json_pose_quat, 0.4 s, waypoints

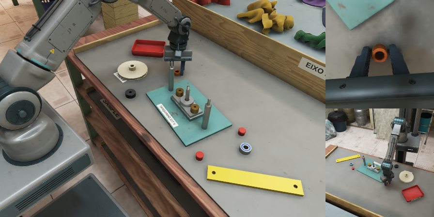R 670 -5 22, 1 0 -100, -73 68 0, 32. Base. Camera 15 -579 661, 50 51 -70, 71 -70 0
{"arm": {"position": [0.670, -0.005, 0.022], "rotation": [0.003, -0.400, 0.917, -0.001], "gripper": 0.032}, "base": [0.000, 0.000, 0.000]}

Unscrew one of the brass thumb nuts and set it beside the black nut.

{"arm": {"position": [0.669, -0.006, 0.108], "rotation": [0.003, -0.400, 0.916, -0.001]}}
